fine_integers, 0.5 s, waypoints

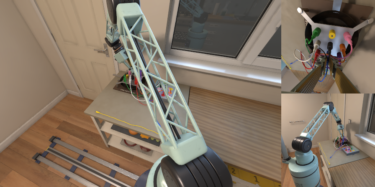R 814 -276 934, -47 -34 -81, 60 -80 -1, 10. Base. Camera 47 166 1560, 60 -38 -70, -54 -84 0
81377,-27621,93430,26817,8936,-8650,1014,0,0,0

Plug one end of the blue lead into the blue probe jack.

81388,-27608,92758,26899,8939,-8592,0,0,-2,3
